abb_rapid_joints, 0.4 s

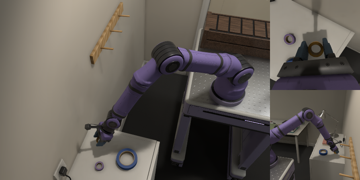R joints 54 56 -1 92 30 0 -30, 669 -692 878, 29 -43 -85, -82 -58 2, 44. Camera 1195 -327 2064, -60 -18 -78, -27 96 -1
MoveAbsJ [54.0,56.4,-0.9,92.5,29.7,-0.4,-29.6], vmax, fine, tool0;
g_MoveTo 44.4;

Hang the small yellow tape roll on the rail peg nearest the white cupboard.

MoveAbsJ [52.7,44.6,-4.7,98.7,28.3,5.7,-29.2], vmax, fine, tool0;
g_MoveTo 34.0;
